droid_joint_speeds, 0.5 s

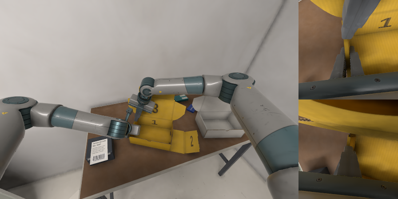R joints 89 20 -97 98 -97 66 -83, 625 33 91, 15 27 -95, -28 -91 -31, 0. L joints 83 29 -109 123 -149 73 -87, 601 47 38, 62 -19 -76, -29 -96 0, 10. Torso joints 722. Base. Camera 135 -7 611, 79 -6 -61, -8 -100 0

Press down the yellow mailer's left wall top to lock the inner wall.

[0.00, 0.00, 0.00, 0.00, 0.00, 0.00, 0.00, 1.00, 0.00, 0.00, 0.00, 0.00, 0.00, 0.00, 0.00, 0.93, 0.000, 0.000, 0.000, 0.000]
